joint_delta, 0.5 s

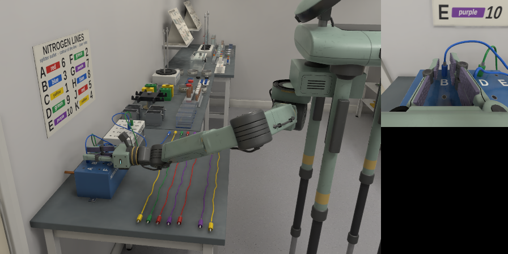R joints -71 103 117 109 29 -42 47, 898 186 891, 100 1 -5, 1 -100 0, 22. Torso joints 596. Base. Camera 417 1201 1443, 12 -92 -38, -99 -14 1

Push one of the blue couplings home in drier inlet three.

R448529493580491480510500 B500500500
